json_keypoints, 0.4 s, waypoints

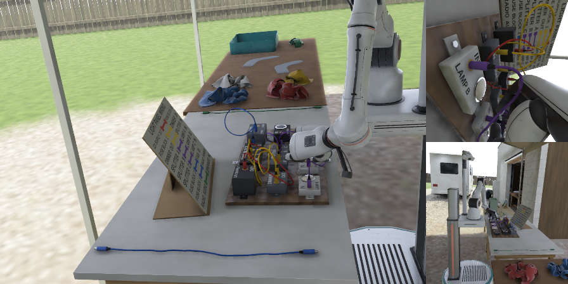R 322 260 57, -7 -79 -61, 100 -8 0, 10, tips 24 45 154, 25 89 156, 9 63 99, -14 58 87, -31 56 79. Base. Camera 337 1661 687, 20 -91 -36, -98 -17 -11
{"arm": {"points": [330.7, 354.7, 130.3, 307.6, 261.2, 57.2, 337.2, 258.6, 57.1], "thumb": [23.9, 44.9, 154.3], "index": [24.8, 89.0, 156.2], "middle": [9.0, 62.8, 98.9], "ring": [-13.7, 58.3, 87.5], "little": [-31.2, 56.5, 79.4]}, "base": [0.0, 0.0, 0.000]}

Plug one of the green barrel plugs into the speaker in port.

{"arm": {"points": [319.1, 367.5, 238.8, 315.7, 298.6, 139.4, 346.1, 304.0, 139.4], "thumb": [23.9, 44.6, 154.5], "index": [24.8, 89.7, 156.2], "middle": [9.0, 62.2, 105.2], "ring": [-14.2, 57.6, 92.4], "little": [-29.5, 55.4, 84.7]}, "base": [0.0, -0.2, 0.000]}
